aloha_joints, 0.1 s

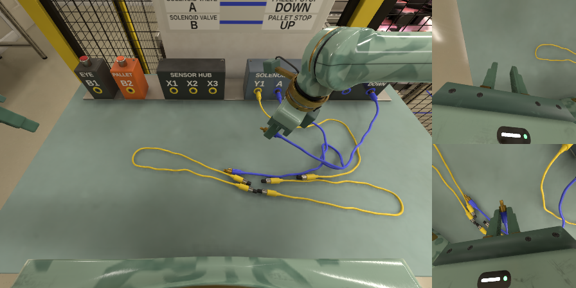R joints 109 47 -102 125 112 -84 48, 426 -138 100, 11 18 -98, 82 -57 -1, 14. L joints 120 92 -95 130 128 -107 57, 386 386 178, 24 -7 -97, -27 -96 1, 28. Torso joints 282. Base. Head 0 57. Camera 159 0 453, 54 0 -84, 0 -100 0
[2.087, 1.606, -1.650, 2.266, 2.235, -1.872, 0.995, 0.26, 1.900, 0.812, -1.777, 2.185, 1.955, -1.462, 0.838, 0.12, 0.282, 0.000, 0.000, 0.000, -0.001, 0.996]

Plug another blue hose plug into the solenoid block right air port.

[2.087, 1.606, -1.650, 2.266, 2.235, -1.873, 0.996, 0.26, 1.921, 0.880, -1.810, 2.106, 1.913, -1.460, 1.031, 0.00, 0.282, 0.000, 0.000, 0.000, -0.002, 0.995]
